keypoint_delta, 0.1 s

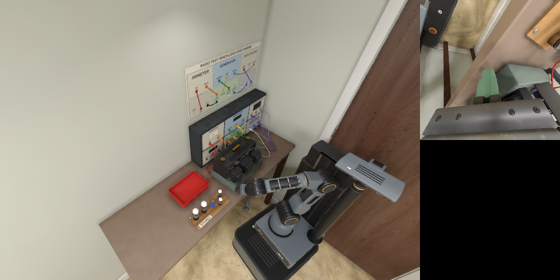R 198 1000 645, -21 87 44, -97 -24 1, 0. Base. Camera 1039, 1 68 73, 100 -1 0

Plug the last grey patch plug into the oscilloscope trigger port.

R495509502496497507497496507 B500500500
